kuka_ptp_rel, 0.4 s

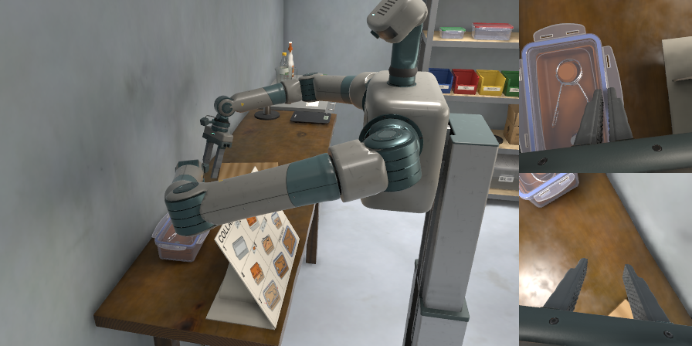R joints 70 55 -80 86 -93 65 -23, 692 -362 129, 21 27 -94, 78 -62 0, 56. L joints 76 17 -97 88 -100 58 -16, 624 -66 83, 6 -36 -93, -100 -4 -5, 8. Torso joints 910. Base. Camera 142 1137 907, 21 -87 -44, -97 -22 -2

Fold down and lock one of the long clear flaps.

R: GRIP(55.2)
L: PTP_REL {A1 0.01, A2 -0.05, A3 -0.02, A4 0.03, A5 -0.19, A6 0.03, A7 0.58}
L: GRIP(18.5)
